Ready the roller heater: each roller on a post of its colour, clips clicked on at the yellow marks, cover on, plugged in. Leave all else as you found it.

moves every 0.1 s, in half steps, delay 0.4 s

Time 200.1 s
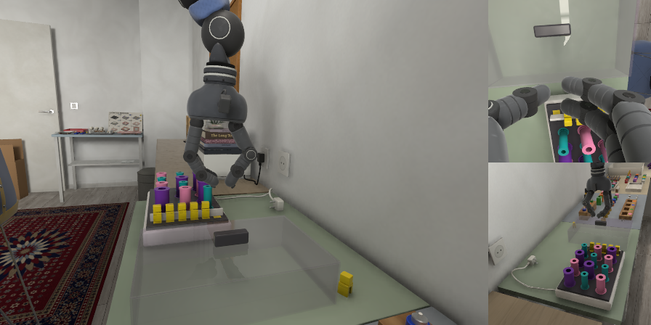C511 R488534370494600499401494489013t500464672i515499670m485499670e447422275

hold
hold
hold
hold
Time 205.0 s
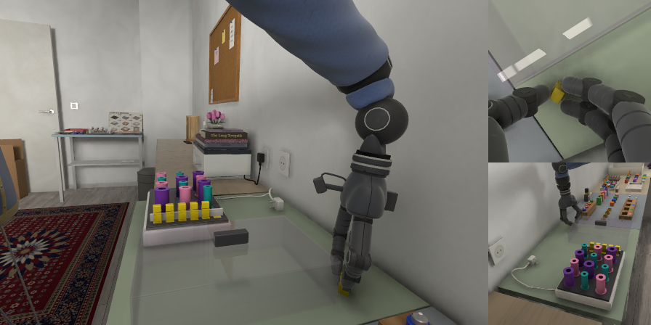C511 R548569353487599496526507596013t500464672i515499670m485499670e471452295

Rt500503501
Rt500504500m500498499
Rt500506499m500497499
Rt500506499m500496499
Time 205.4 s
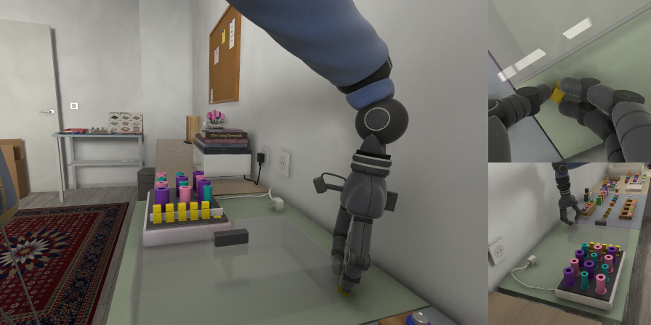C511 R548569353487599496526507596009t500466676i515497667m485497667e471452295

Rt500506498m500495498
hold
Rt500505497m500494496
hold
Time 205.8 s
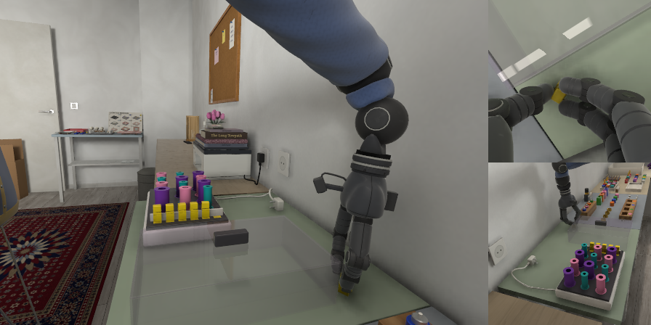C511 R548569353487599496526507596006t500468677i515497667m485497668e471452295

R496494501
R498478501
R498460501e496480514
R497442503500496500500
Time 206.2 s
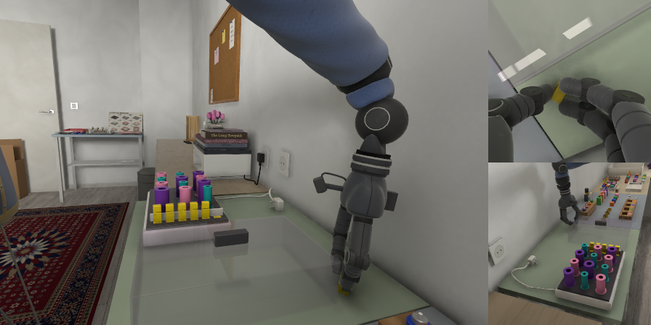C511 R548569353487599496526507596006t500469676i515497667m485497668e471452295

R495436503502488501500
R493444502504476501500
R491458504504466501500
R487468509506462500500
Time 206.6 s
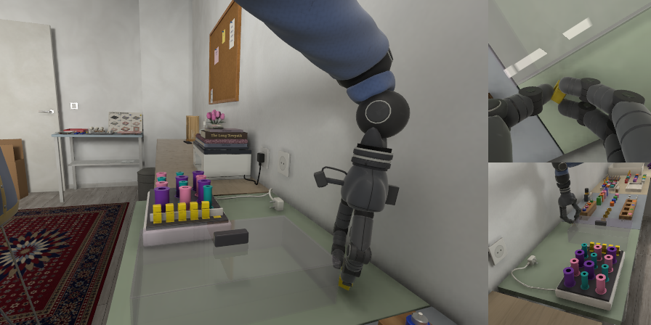C511 R548565353487599496526507596006t500468676i515497667m485497667e470449295

R484472512506462500500
R482474512506462500500
R480478513506462500500e493482502
R480482513506464500500
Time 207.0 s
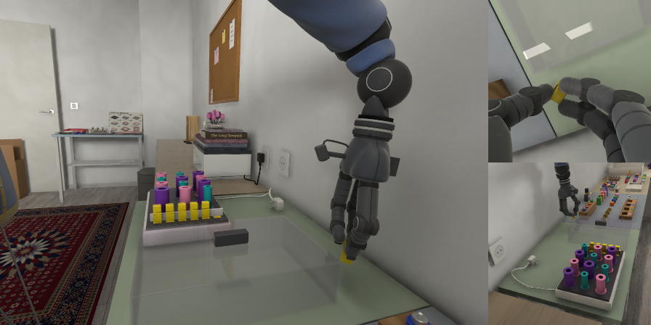C511 R547554354488599497510504599006t500468676i515497667m485497667e468443296

R480482513506464500500
R478484513506462500500
R478484515506462500500
R477486517506462500500
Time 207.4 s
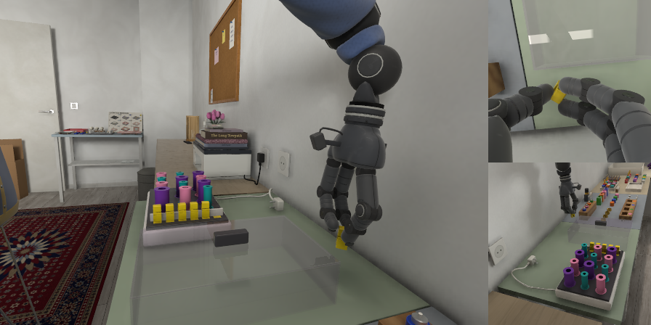C511 R544549356489599498480499598006t500468676i515497667m485497667e465438294

R477488517506462500500
R477490517506464500500e493488502
R477490517505464497500
R477490519505462497500
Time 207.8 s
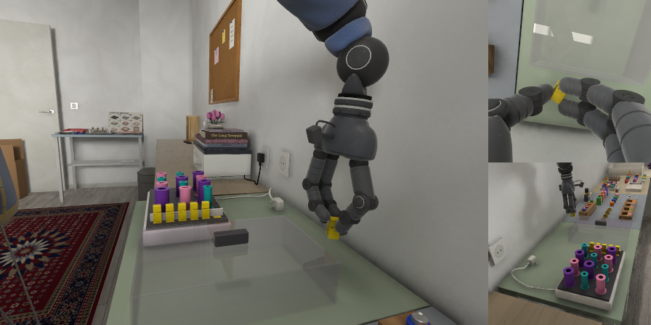C511 R539546360489599500450494586006t500468676i515497667m485497667e462434292

R475490516506462500500
R477492517506462500500
R475494516507462498500
R475494518505464497500
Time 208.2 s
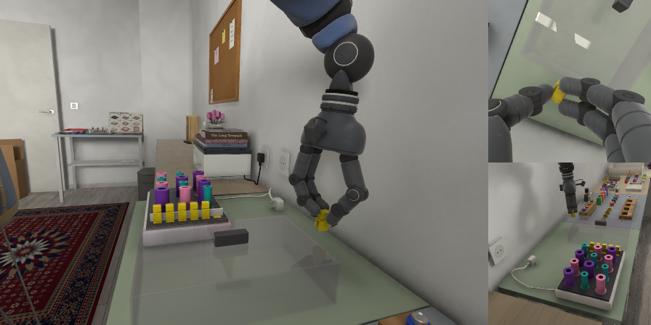C511 R534544363490600502427492568006t500468676i515497667m485497667e460430291

R475494518505464497500e500504494
R474494520505462497500e505516487
R475496516507462498500
R477496517507462498500
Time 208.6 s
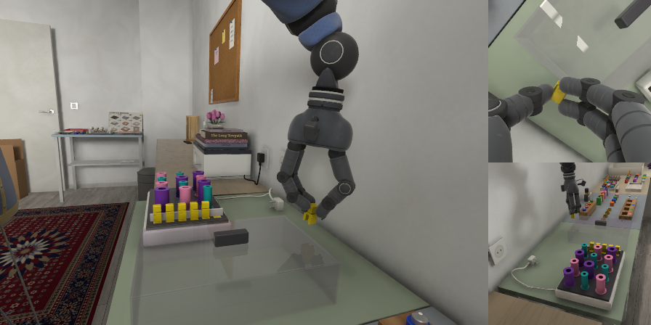C511 R530543367490599503412490547006t500468676i515497667m485497667e458429290

R475496518505462497500
R472496520505462497500
R475496516505466497500e502506494
R485498511502480499500e505512495
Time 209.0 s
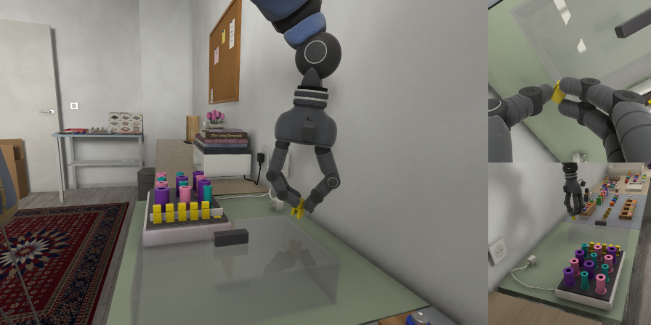C511 R525543371492600505402491516006t500468676i515497667m485497667e457429287

hold
hold
R498496501500500500500
R495496503500496500500
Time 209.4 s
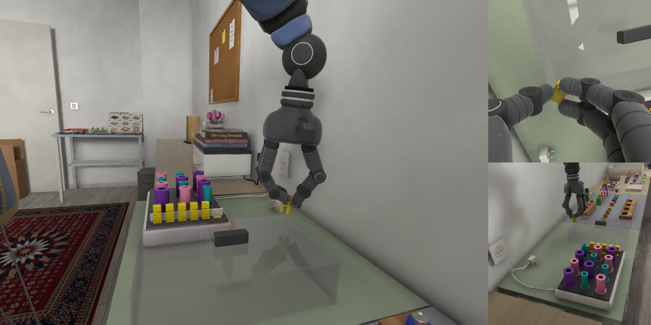C511 R520542374492600506401493491006t500468676i515497667m485497667e457428286

R488496507502484499500
R479498515505470497500
R475498518505464495500e507518489
R475498518503462495500e510524486
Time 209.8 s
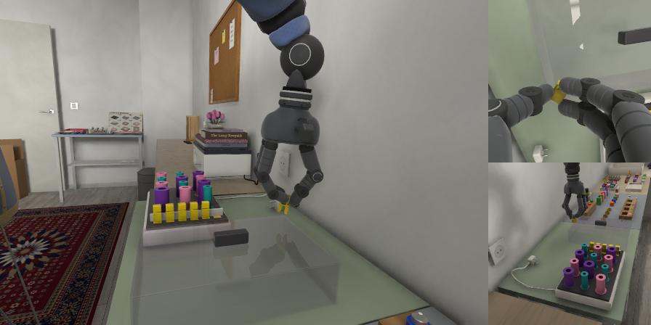C511 R520543375492599506401493488006t500468676i515497667m485497667e457429286

R475500518505462495500
R475500518505462497500
R475498518505462497500
R475500518505462495500
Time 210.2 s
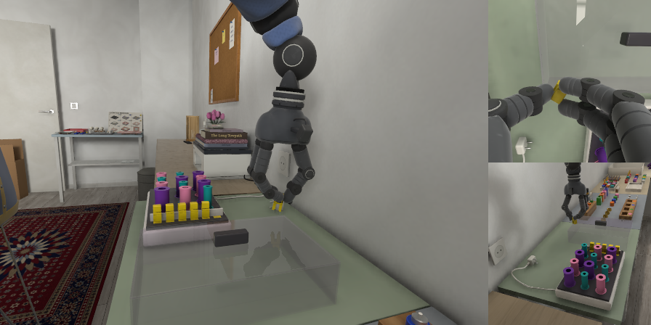C511 R516543378493599508406496466006t500468676i515497667m485497667e457431284

R475500518503462495500
R475502518503464495500e508522492
R475500518505464495500e509526488
R475502516505462495500
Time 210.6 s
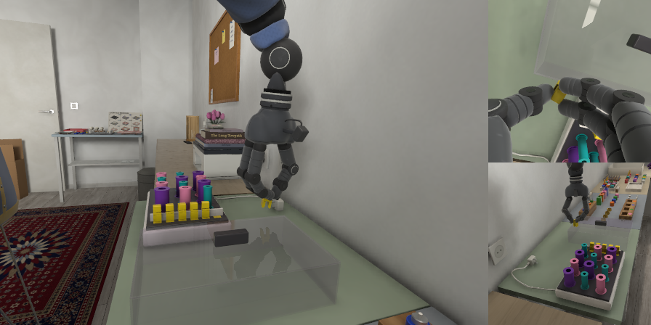C511 R511543382493599509420500440006t500468676i515497667m485497667e457430283

R475500518503462495500
R475500518503462495500
R477502519503462495500
R477502517503464495500
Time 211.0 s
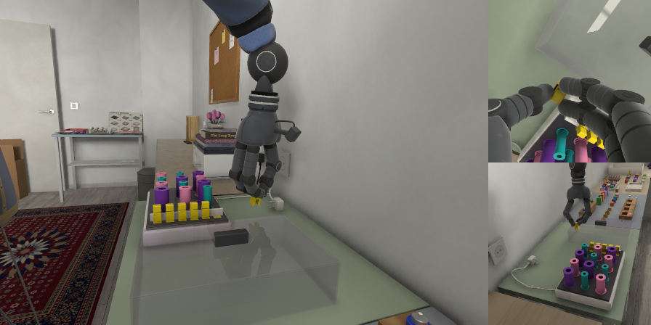C511 R506544385494599511440506420006t500468676i515497667m485497667e457432282

R475502516505464495500
R477502517505462495500
R478504515504462493500e499496504
R477504517504462493500e498494506
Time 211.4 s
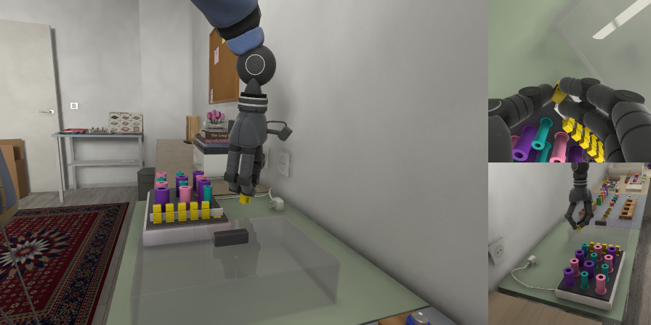C511 R501545389495599512466510406006t500468676i515497667m485497667e457431283

R477502517503462495500
R478504515503464495500
R480504513504464493500
R480504513504462493500e507516496
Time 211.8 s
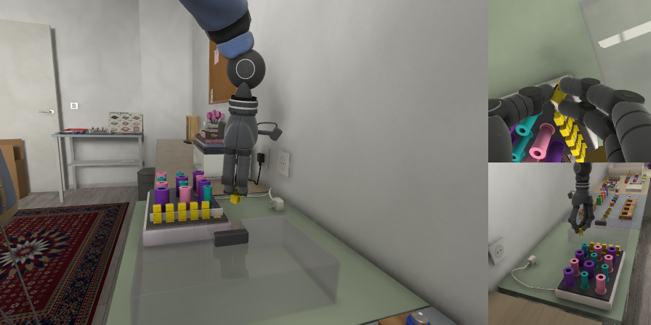C511 R497546392496599514491513401006t500468676i515497667m485497667e457430283

R480504513504462493500e515532491
R482506512504464493500
R485506511504464493500
R485504511502462492500
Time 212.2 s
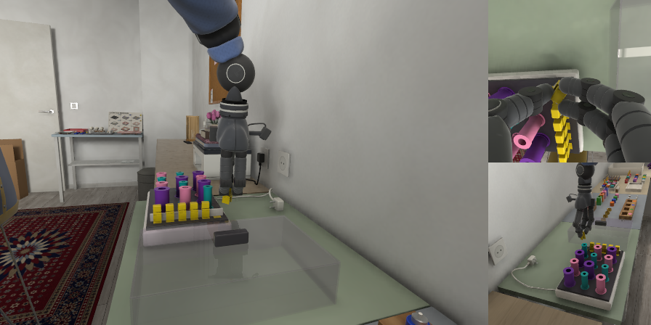C511 R492548395497599516524516404006t500468676i515497667m485497667e457430283

R487504509502462492500
R490506508502466492500
R495504503501480496500
hold
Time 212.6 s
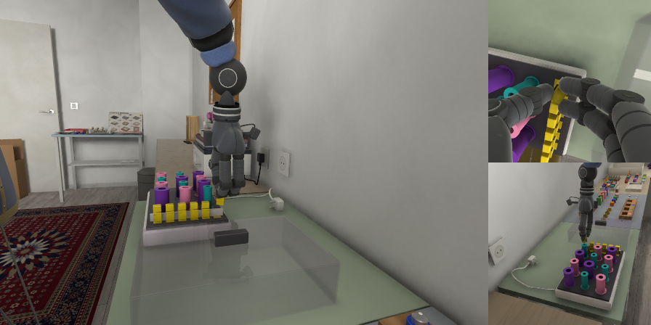C511 R489549398497598517547516414006t500468676i515497667m485497667e458433282

hold
R498496501
R498496501501498498500
R497500503503488495500
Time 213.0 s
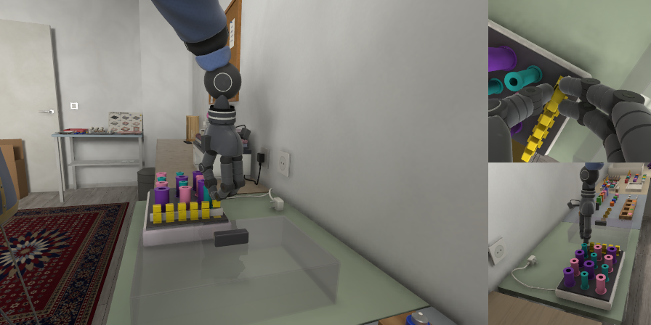C511 R487551399498598518567514427006t500468676i515497667m485497667e458433283

R497504503506480491500
R498508501504484493500
R498508501
R498508501e502504501
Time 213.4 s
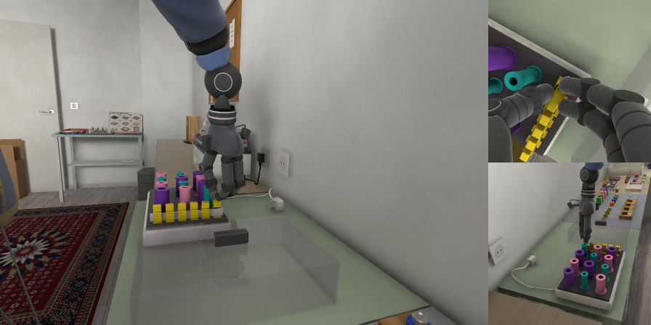C511 R487551399499598518569514429006t500468676i515497667m485497667e458433283

R498510501e504506501
R498516499e506512500
R498516501e506512500
R498510501t500500502m500499500
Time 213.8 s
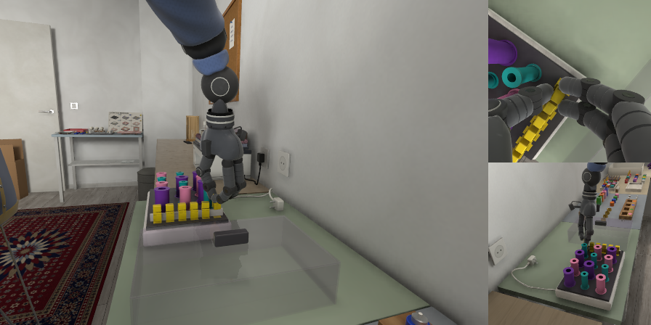C511 R487553399500598521576513436006t500468675i515497667m485496667e458434281

Rt500501503m500498500
hold
Rt500504501m500497499
R498498501t500490500i500503503m500500501
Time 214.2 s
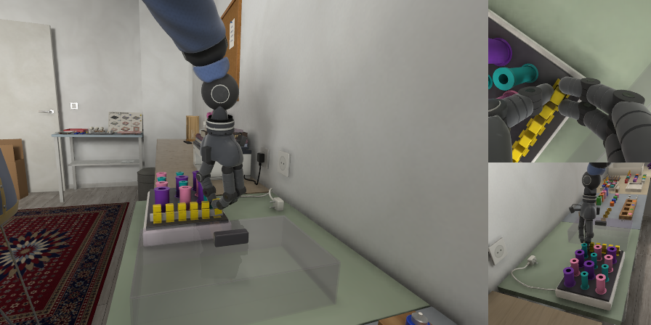C511 R487556399500598521575513436007t500468676i515497667m485497667e459435282

Rm500502502
Rt500491499m500504504
Rt500494499m500504503
Rt500498499m500506503
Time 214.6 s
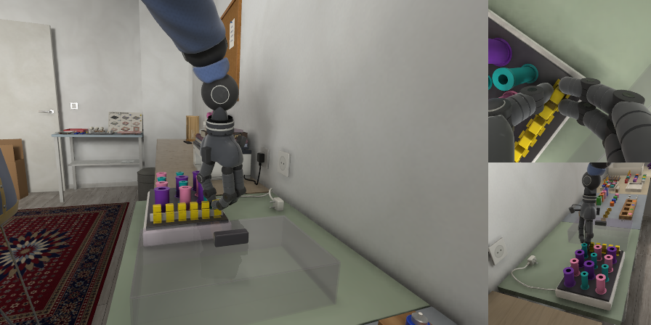C511 R487556399500598521575513436007t500467679i515497667m485497668e459435282

Rt500501500m500507503
Rm500507502
Rm500507502
Rm500505502
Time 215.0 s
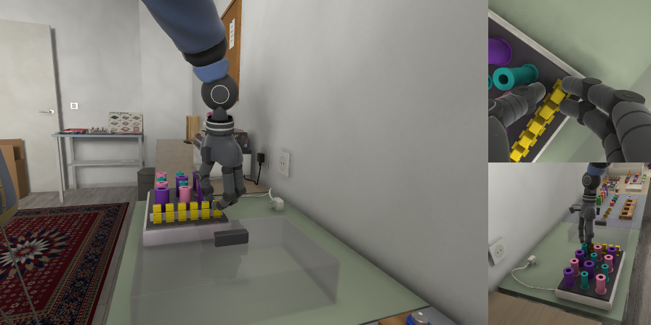C511 R487556399500598521575513436020t500456678i515499670m485498670e459435282

Rt500501499m500499500
Rt500502499m500496499
Rm500496499
hold
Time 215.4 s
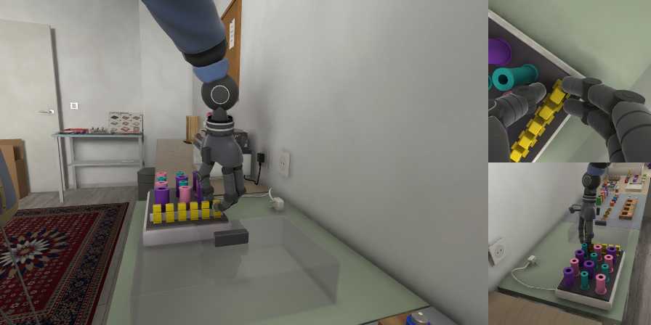C511 R487556399500598521575513436022t500458678i515499670m485504671e459435282

R498494501
R498482501494500500500
R498468501485500500500
R502462501479500501500
R509466496479500501500
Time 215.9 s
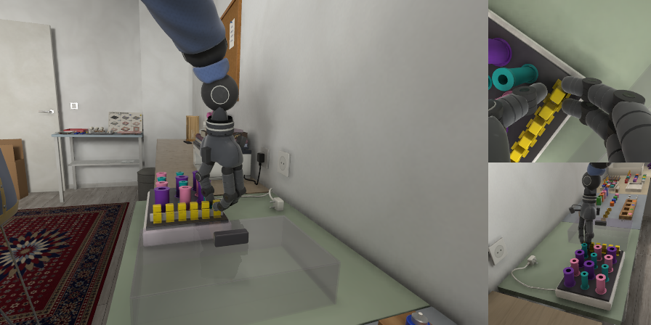C511 R487556399500598521575513436018t500459677i515499670m485501671e459435282

R521478485480498499500
R526492474482498499500
R517502482
R505508495
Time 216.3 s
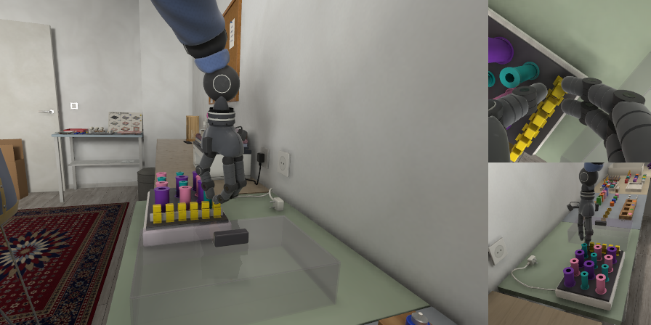C511 R488550399500599510575507435018t500459677i515499670m485500671e458427292

R498512499
R497514503
R498518501t500501500e506506508
R498524501e508510508
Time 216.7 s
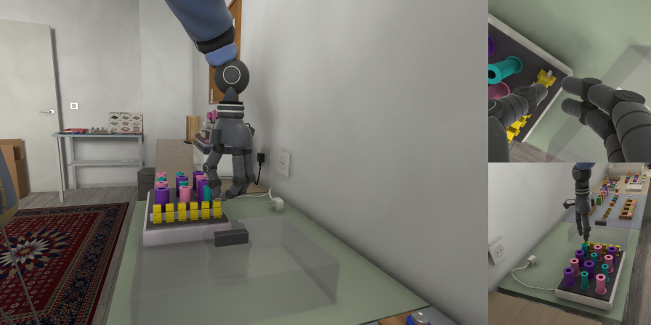C511 R493549395500600501576501435018t500459677i515499670m485500671e458424296

R500528500e515522506
R501530498e520532503
R501530498
hold
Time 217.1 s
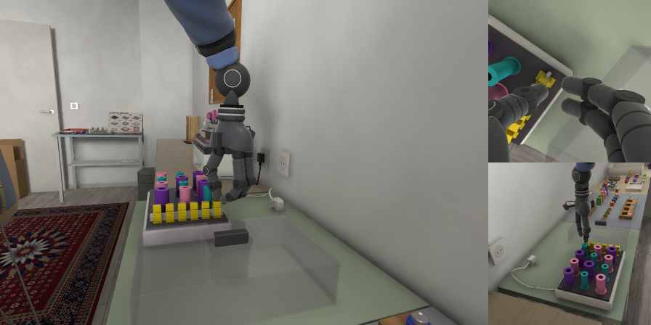C511 R493551395499600501576502435017t500460676i515499670m485500671e458425297

hold
R498506499t500501502i500525508m500524507
R498482499t500509502
R498466501t500510501
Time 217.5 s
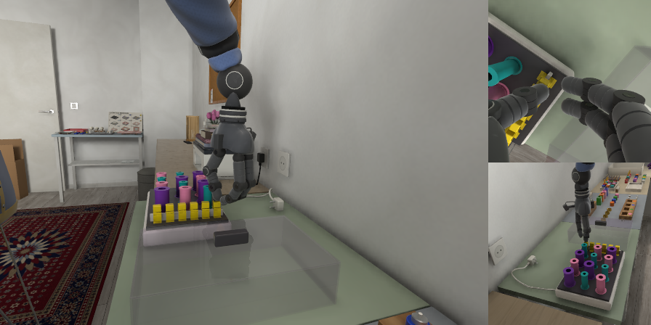C511 R492551395497600503576504436016t500462675i515499670m485500671e460428295

R494456498495502495500t500511501m500507502
R495458478497512497500t500500499i500499499m500499500
R501468451497524497500t500503500i500501500m500501500
R505484425497530497500t500503500m500501500e480502443
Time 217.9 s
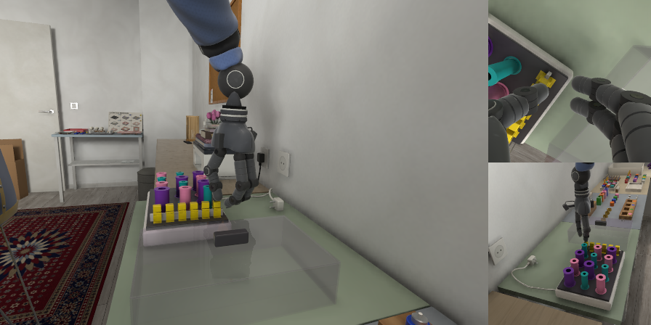C511 R493550394497600502576503435031t500463676i515517677m485517676e459428295

R506498406496534499500e478510432
R505504400496534499500e478518424
R505506402496532499500e478522426
R506506413496530499500
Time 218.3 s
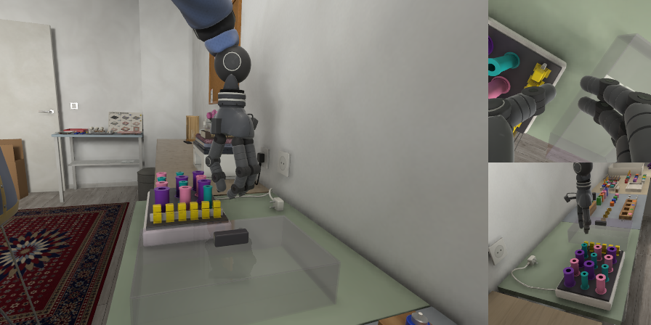C511 R493542389500600500570500428029t500471676i515523677m485522678e456424290

R505506427497526497500
R503506443497524497500
R500502461496520499500
R499500481496512499500
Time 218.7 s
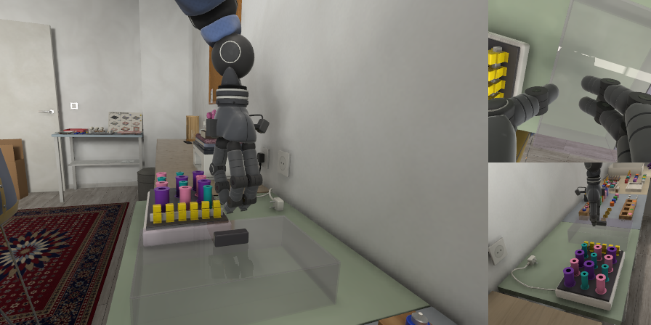C511 R495544365501600498547498412027t500475677i515524678m485524678e449428270

R499498496
hold
hold
R498506501
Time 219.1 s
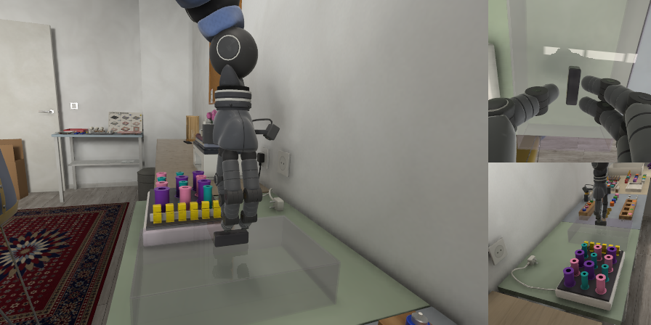C511 R496545353501600496532496405027t500475677i515524678m485524678e447431264

R498516501
R498524501e509510504
R498526501
R496520501
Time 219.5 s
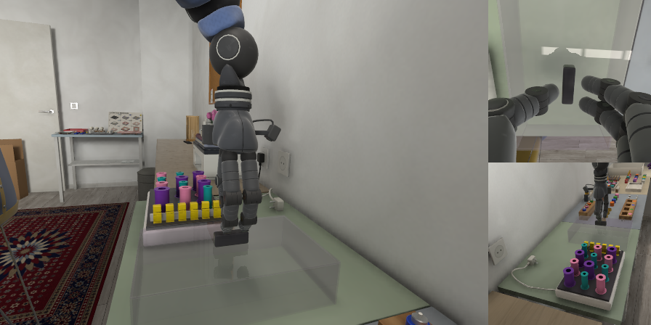C511 R496545353502600495531495405027t500475677i515524678m485524678e447431264

R496512501
R498502501500500500500
hold
hold
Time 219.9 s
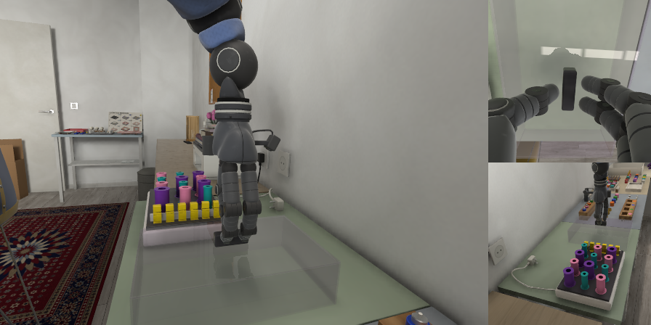C511 R496550353502600495531495405027t500475677i515524678m485524678e448432264

hold
Rt500505500i500496500m500496500
hold
Rt500505500i500495500m500496500
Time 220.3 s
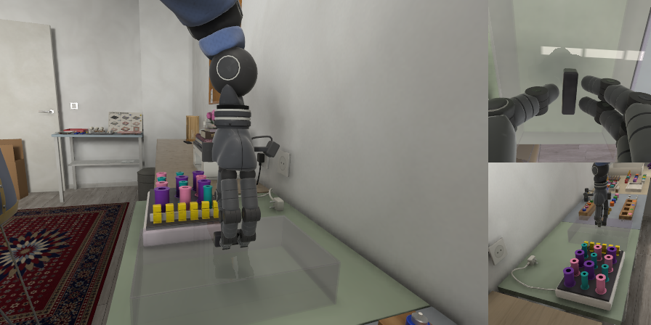C511 R496552353501600495531495405027t500475677i515524678m485524678e449433264

R498498501t500505500i500496500m500496500
Rt500505500i500496500m500496500
Rt500500499i500495500m500496500
Rt500509496i500494498m500495498
Rt500526487i500482492m500482492
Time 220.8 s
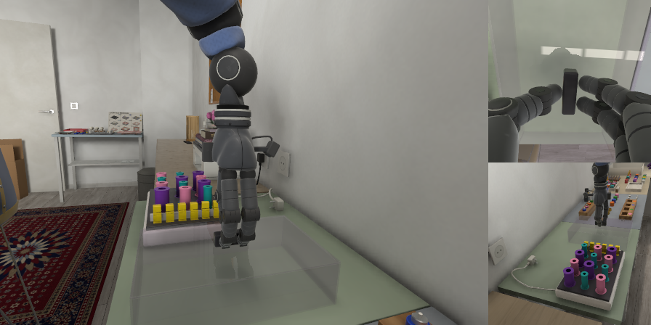C511 R496552353501600495531495405018t500480677i515520678m485520678e449433264

Rt500540477i500471485m500471485
Rt500542473i500468483m500468483
R498486501i500467483
R498470501
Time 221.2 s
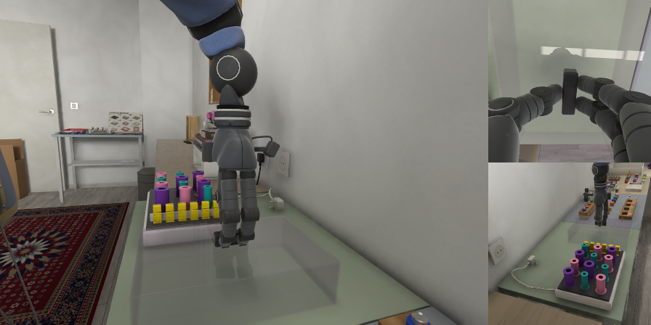C511 R496552353501600495531495405013t500482676i515517678m485517677e449433264

R498448501500502500500m500467483
R495428503500504500500t500540474
R491418512500514500500e482468506
R485416527500526500500e482458520
R477426541500534500500e478442536
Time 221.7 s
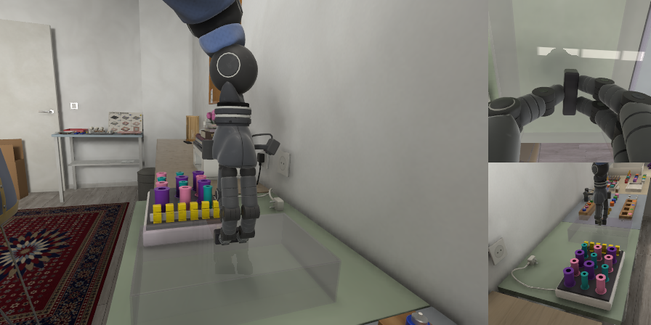C511 R496549353501600495531495405011t500484675i515517678m485517677e447431264

R472438551500536500500e483444541
R469446556500536500500e494462538
R468456560502536501500e503478536
R465462563502536501500e506482539
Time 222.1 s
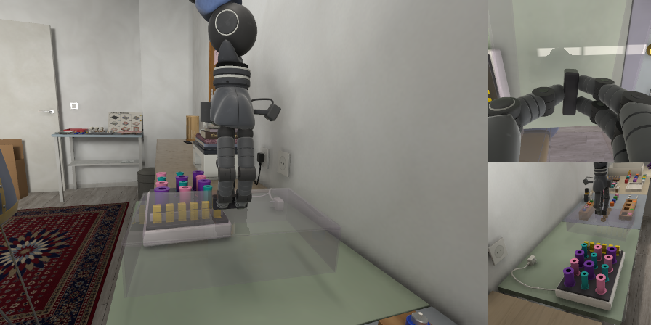C511 R495534356501600495521495402011t500484675i515517678m485517677e444425266

R462466565502536501500e496466547
R462470567500534500500e491458551
R461472568500534500500e499474549
R461478568502536501500e507490543
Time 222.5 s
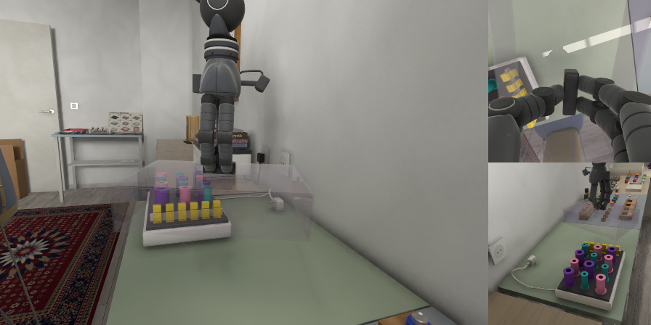C511 R489523368500600495493495400011t500484675i515517677m485517677e441415275

R464482567502536501500e512496540
R462486567501536502500e516496543
R461488568501536502500e517498544
R461490568500536500500e517502546
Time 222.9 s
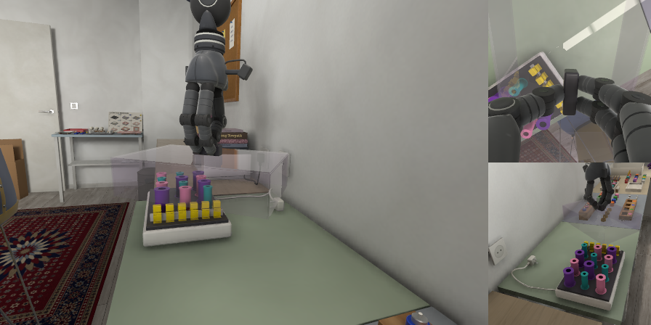C511 R481517382499600495467495406011t500484675i515517678m485517677e440407286

R462494567500536500500e517504546
R464500565500536500500e519508544
R465502563502536501500e521510545
R465508561502536501500e522512543
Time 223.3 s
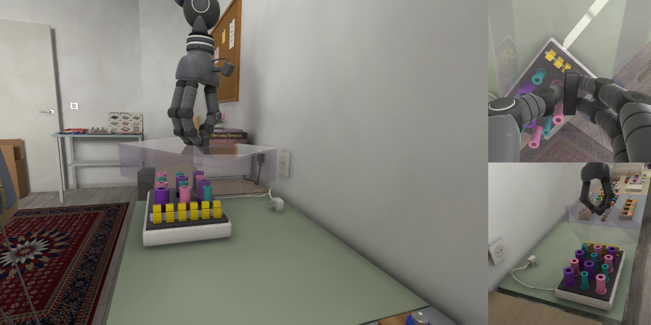C511 R472515399497600497439495421011t500484675i515517678m485517677e444405299

R466514557499536502500e524516543
R472524551499536502500e527522540
R476536543500534500500e531530533
R482548528500528500500e533536523
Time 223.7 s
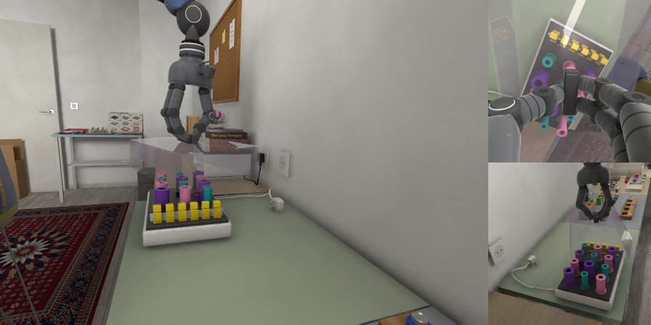C511 R466515411496600497422495438011t500484675i515517678m485517677e446406308

R491562512500516500500t500540475i500466482e534540513
R497560503502506501500e530538506
R498548501e522530502
R496526501
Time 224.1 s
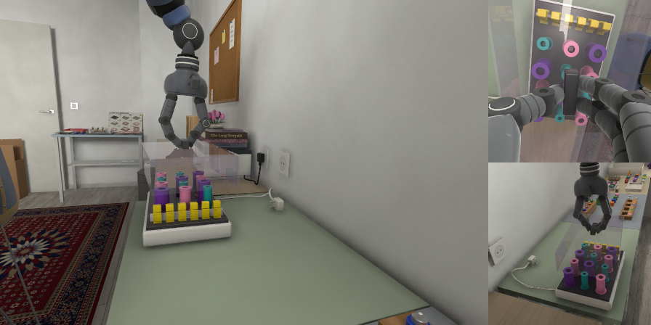C511 R459523423495600497407494464011t500484675i515517678m485517677e453411319

R496508501
hold
hold
hold
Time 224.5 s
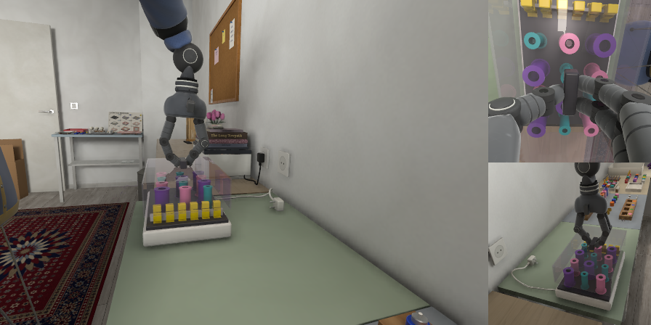C511 R459535424494600498405494469011t500484675i515517677m485517677e458417320

R502502501498502501500
R504510499
R502514501
R498512501
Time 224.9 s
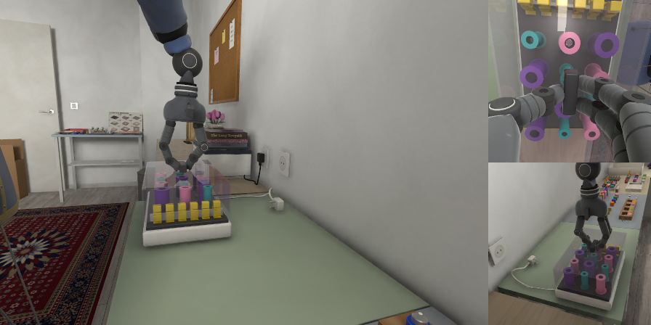C511 R458537424494600499405494468011t500484675i515517677m485517677e458418320

R498508501500500500500
R498506501
R498508501
R498512501
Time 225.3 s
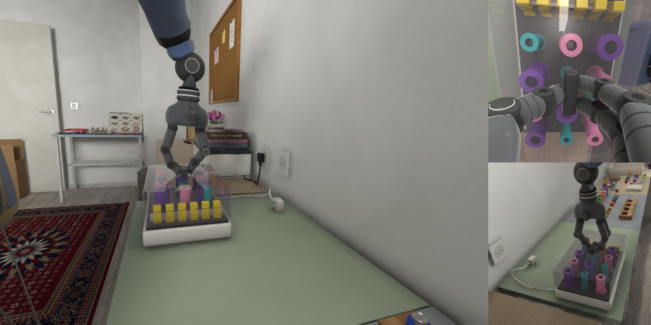C511 R459540424494600497405493469011t500484675i515517677m485517677e459419321

R498518499
R498526499
R498526499
R498524499t500540474i500467483
